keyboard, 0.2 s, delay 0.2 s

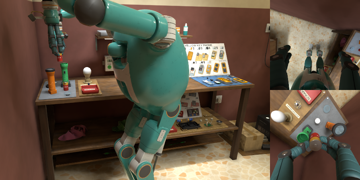R -502 251 1480, -1 100 -1, -41 -1 -91, 25, tips 0 -22 144, 12 20 146, -12 20 146. L -332 132 923, 0 100 0, -48 0 88, 126, tips 0 75 145, 12 -74 147, -12 -74 147. Base. Camera 1221, 1 32 95, 100 -2 0

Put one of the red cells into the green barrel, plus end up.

R> d2 f9 w15 q1 x14
